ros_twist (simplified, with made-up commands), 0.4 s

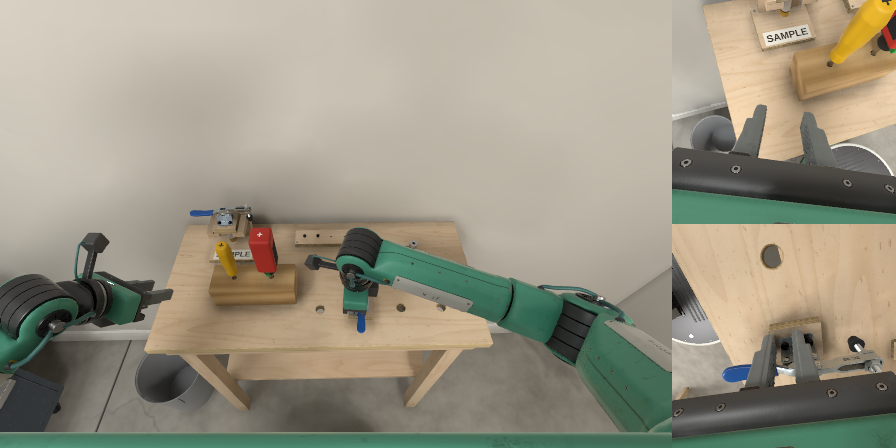R 468 -39 38, 0 1 -100, 100 -8 0, 18. L 441 348 159, 56 -25 -79, -41 -91 0, 36. Base. Head 0 50. Camera 131 2 731, 64 0 -77, 0 -100 0

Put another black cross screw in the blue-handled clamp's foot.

right_twist: {linear: {x: 0.001, y: 0.002, z: 0.009}, angular: {x: 0.00, y: 0.00, z: 0.00}}
right_gripper: {position: 0.023}
left_twist: {linear: {x: 0.000, y: 0.000, z: 0.000}, angular: {x: 0.00, y: 0.00, z: 0.00}}
left_gripper: {position: 0.036}
cmd_vel: {linear: {x: 0.000, y: 0.000}, angular: {z: 0.000}}
head: {pan: 0.00, tilt: 0.00}
